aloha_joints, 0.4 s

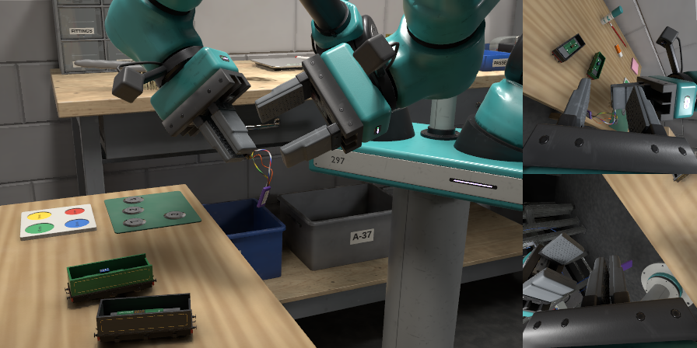R joints -14 53 68 29 54 -18, 741 2 168, 4 70 -72, 27 -70 -66, 5. L joints -5 42 90 90 24 101, 740 60 195, 65 -64 -42, -24 -69 68, 48. Camera 1228 369 329, -79 -54 -30, -56 83 0
[-0.083, 0.735, 1.566, 1.571, 0.414, 1.760, 0.51, -0.237, 0.929, 1.189, 0.500, 0.940, -0.307, 0.05]

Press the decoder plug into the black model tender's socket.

[-0.015, 0.891, 1.415, 1.655, 0.544, 1.196, 0.56, -0.264, 0.905, 1.157, 0.297, 0.957, -0.567, 0.00]
